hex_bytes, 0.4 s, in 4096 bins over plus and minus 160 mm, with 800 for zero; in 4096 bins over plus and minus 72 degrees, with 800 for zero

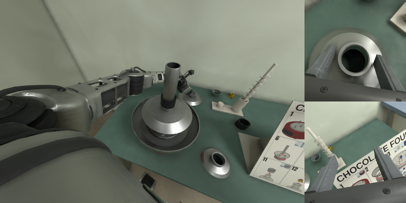R 488 130 156, 61 50 61, 71 0 -71, 63. L 270 452 534, 70 71 13, 19 0 -98, 68. Base. Head 35 45. Camera 494, 0 71 71, 100 0 0

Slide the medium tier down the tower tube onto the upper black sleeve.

8008008008008008006CA80A7F97FD8008008009A3800800800800800
